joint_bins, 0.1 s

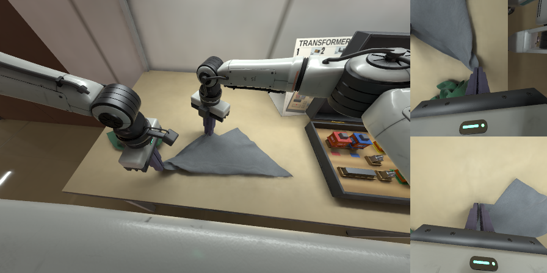R joints 92 2 -105 71 -83 77 -83, 494 26 814, 1 0 -100, -50 -86 0, 9. L joints 116 44 -126 136 92 -65 -5, 308 176 845, 0 0 -100, -100 0 0, 2. Torso joints 309. Base. Head 6 54. Camera 142 7 1268, 58 6 -81, 10 -100 0

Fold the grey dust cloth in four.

128 128 128 127 129 129 127 11 128 128 128 128 128 128 128 0 128 128 128 128 128 128
